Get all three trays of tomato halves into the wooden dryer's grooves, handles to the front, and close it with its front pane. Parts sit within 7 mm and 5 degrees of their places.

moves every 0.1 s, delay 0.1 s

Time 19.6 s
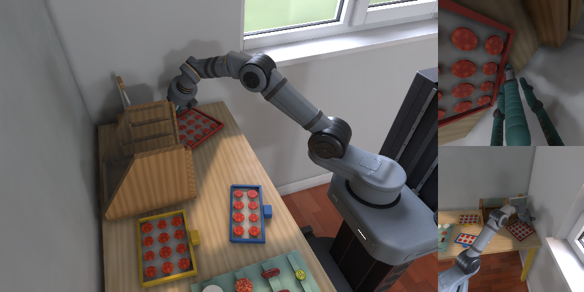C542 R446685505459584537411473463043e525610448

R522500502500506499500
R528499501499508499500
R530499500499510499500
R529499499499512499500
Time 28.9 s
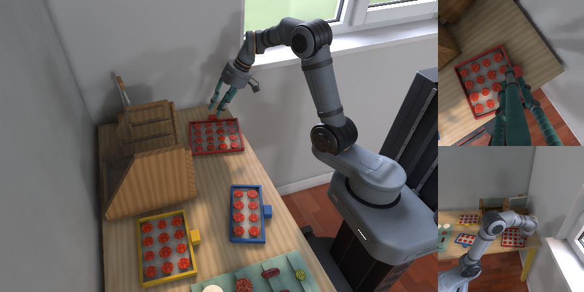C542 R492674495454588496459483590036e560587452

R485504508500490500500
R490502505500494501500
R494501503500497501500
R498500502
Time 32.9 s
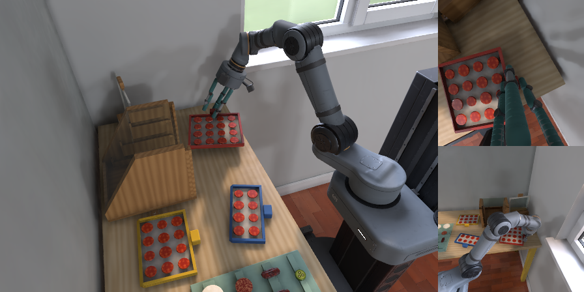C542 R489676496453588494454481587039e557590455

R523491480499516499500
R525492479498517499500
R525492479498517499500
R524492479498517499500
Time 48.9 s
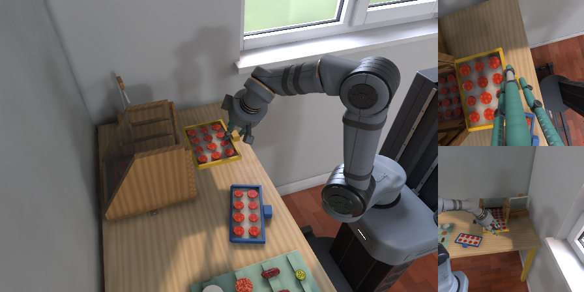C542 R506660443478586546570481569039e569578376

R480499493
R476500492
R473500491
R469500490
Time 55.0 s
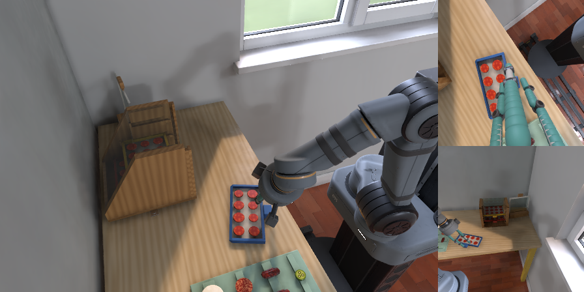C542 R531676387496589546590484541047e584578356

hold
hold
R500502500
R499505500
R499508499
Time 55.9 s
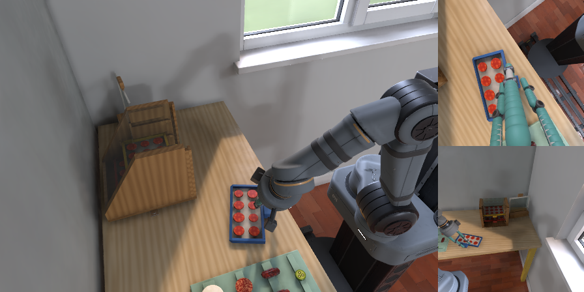C542 R530680386496589546590484541047e580579356

R500510500
R500507500
R500504500
hold
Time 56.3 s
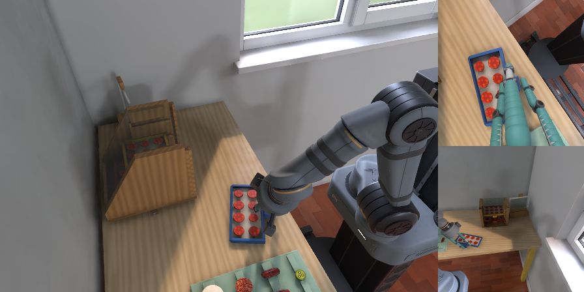C542 R530685386496589546590484541047e577579355

hold
R500501500500500499500
R500501500500500499460
R500501500500500500460
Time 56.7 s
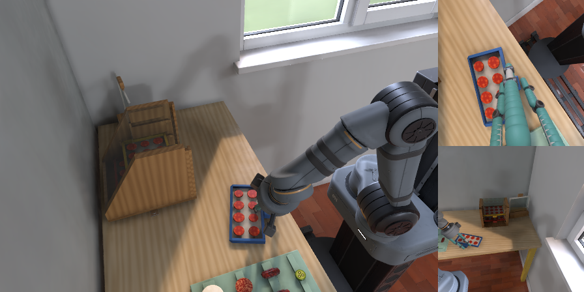C542 R530685386496589545590483541047e577579355

R500501501500500500460
R500501501500500500460
hold
hold
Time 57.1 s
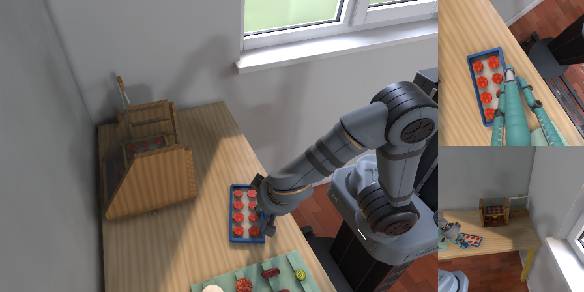C542 R530685386496589545590483541040e577580355

hold
hold
R500498500
R500495500
R499489501
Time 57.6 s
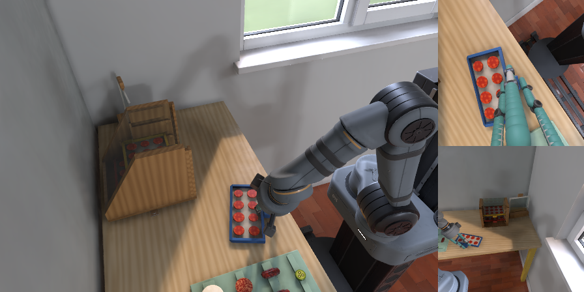C542 R530685386496589545590483541039e577579355

R499484502
R496478507500499500500
R493475513500497500500
R489475522500496500500
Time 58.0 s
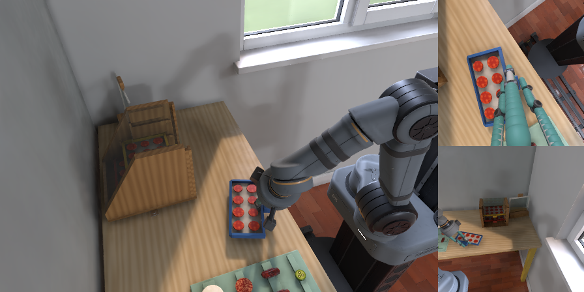C542 R529678388496589545589483542039e581578356

R485475530501495500500
R481476536501494500500
R480476539501493500500
R479476541500493501500
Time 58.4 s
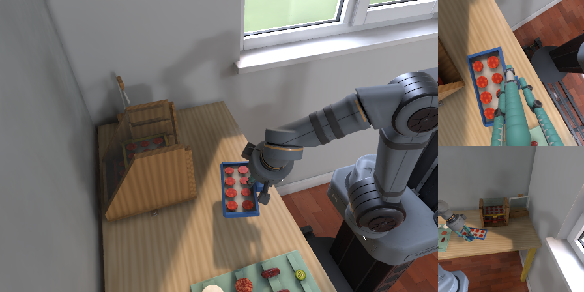C542 R523668400493589544586483549039e582577360

R479476542500493501500
R479476542501492501500
R479475541501492501500
R479475540501492501500e482501514
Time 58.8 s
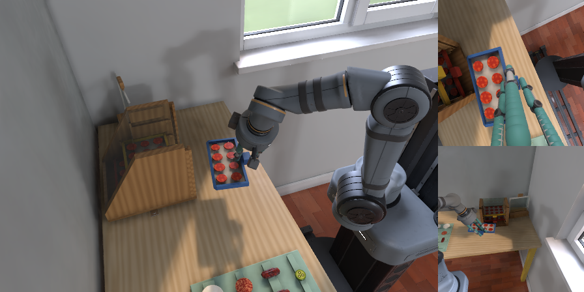C542 R514657418487589543580484558039e578577366

R479477539501492500500
R479480534502493501500
R480483528501495501500
R483488519501496501500
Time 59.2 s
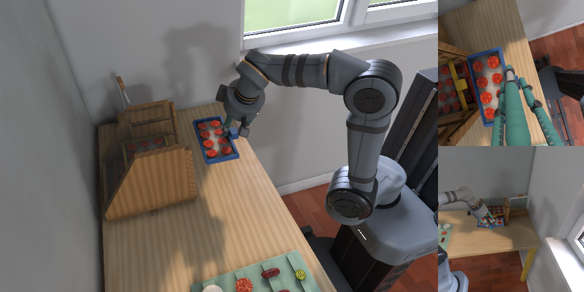C542 R504647435482589542573483566039e569578374

R486492511501497501500
R491495504
R495498501
R497499500
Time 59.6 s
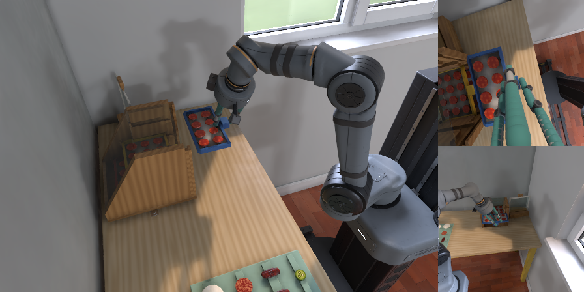C542 R498643440480589541570483569039e564579379

R499499499
hold
hold
R499500500
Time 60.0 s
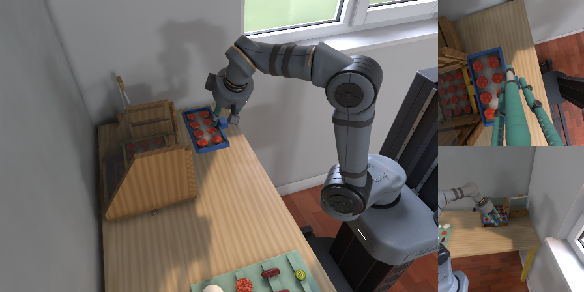C542 R498643440480589542570483569039e563579379

R497500499
R493500498
R489500496
R484500494
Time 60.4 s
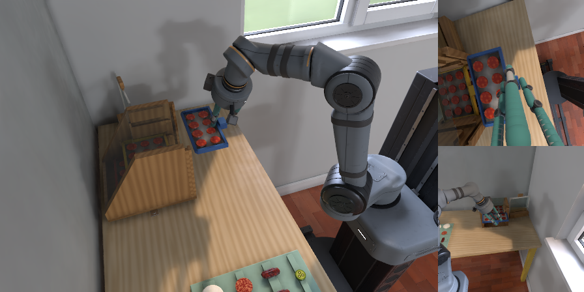C542 R496643440480589542570483569039e562579379

R480500493
R476500492
R473500492
R470501491
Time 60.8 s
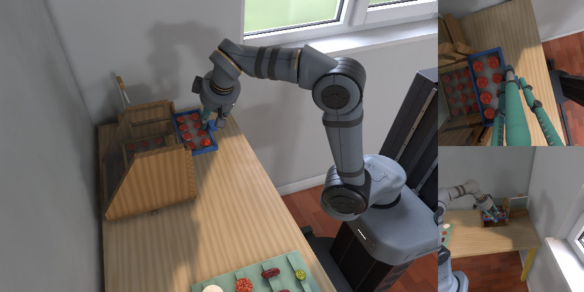C542 R488644437481589542570483569039e556581381

R470501490
R477500492
R486500495500500501512
R494500498
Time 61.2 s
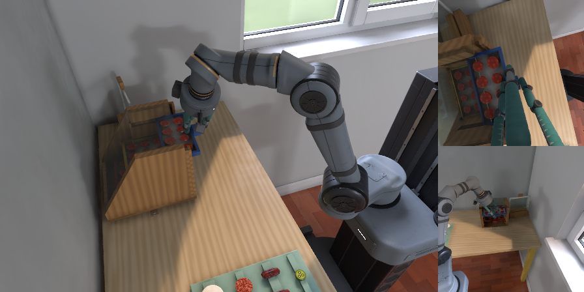C542 R476644433481589542570483569039e546584382

R498500500
R499500500
hold
hold
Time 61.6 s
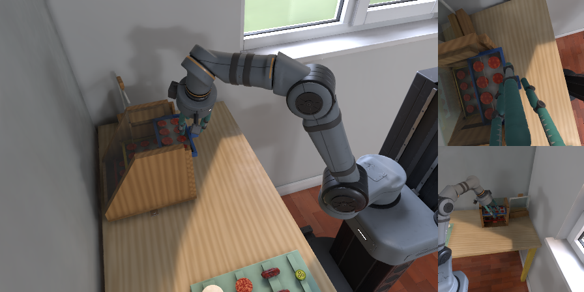C542 R474644432480589542570483569051e544585383

R501497500499499501500
R502493501
R504489502498499502500
R505487501496498503460
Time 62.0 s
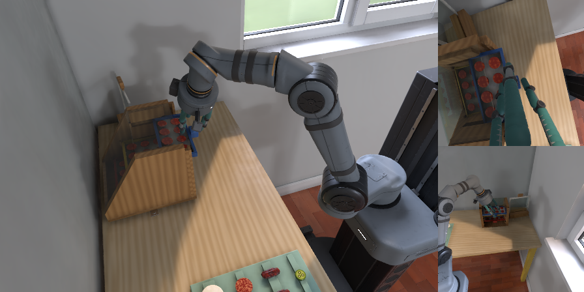C542 R475642433479589540570485570051e545584383

R511491503493498505460
R517496503490498507460
R522501503488498508460
R523505503487498509463
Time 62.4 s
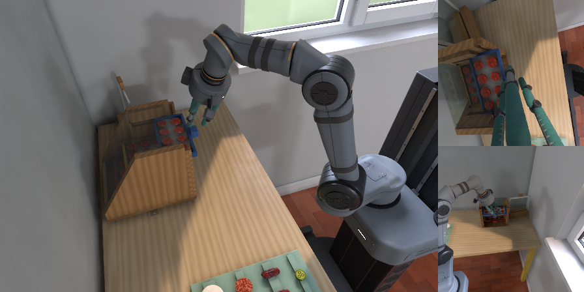C542 R480639434470591529568500573032e553581385

R519510502487498510500
R513513501488498509500
R501515499491498507500
R490515497493499505500
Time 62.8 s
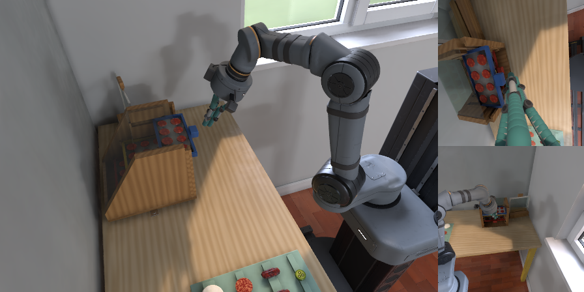C542 R487643435456589511564522573002e563578386

R480512493495499503500
R472506490
R468502488
R469501489
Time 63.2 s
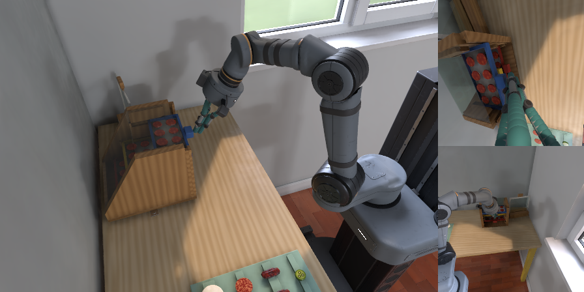C542 R478647432453588505563529572002e559579389

R476500492
R484500495
R490500497
hold
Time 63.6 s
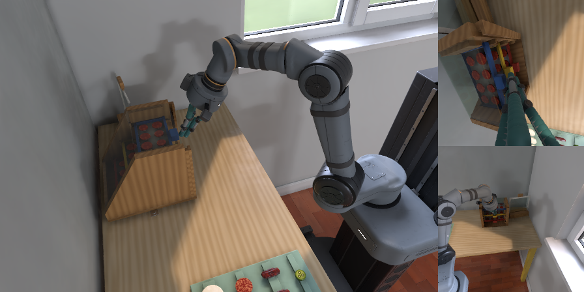C542 R469648428453588506563529572002e553581391

R503498501
R512495504
R522491507
R529489509
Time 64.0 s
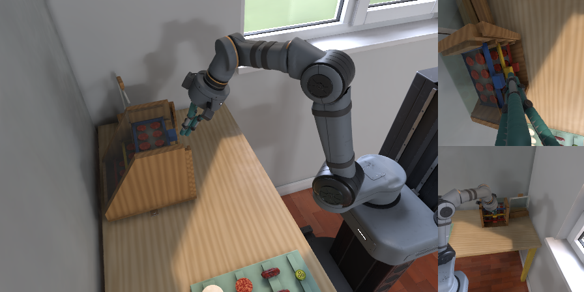C542 R471646429452588506562529573002e554581390

R525491508
R516494506
R507498503
hold
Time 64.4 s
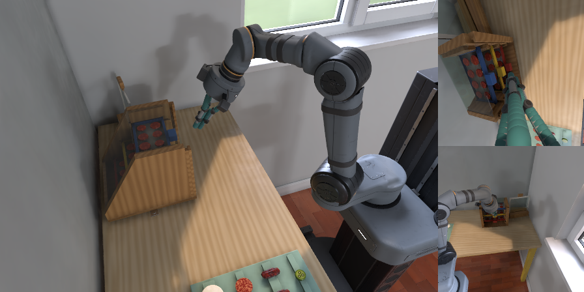C542 R480643432452588506562529573002e560579389

hold
hold
R500499500
R500496500e499497498
R500492500e499492498
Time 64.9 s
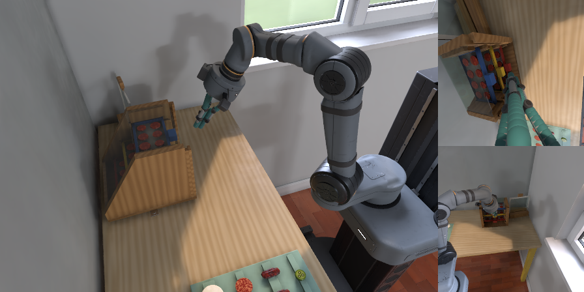C542 R481642432452588506562529573002e560579389

R500488499e500487499
R500484500e500483499
R500480501e500480500
R500476500e500479500
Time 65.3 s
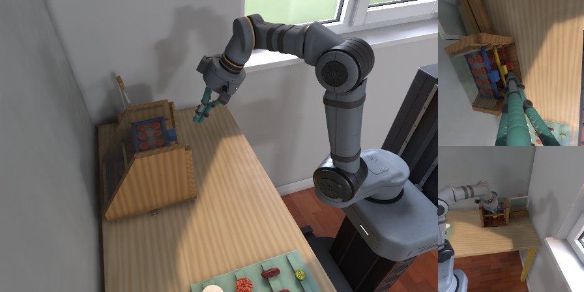C542 R481636432452588506562529573002e560574388

R500473500e501479500
R500476500e501479500
R500480500e500479500
R500479500e500479500
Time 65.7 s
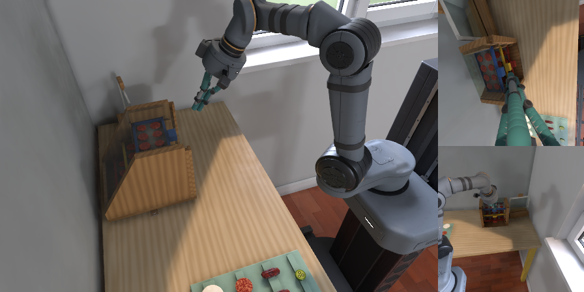C542 R481625432452588506562529573002e560564389

R500480500e500479500
R500480500e500479500
R500479500e500479500
R500478500e500479500
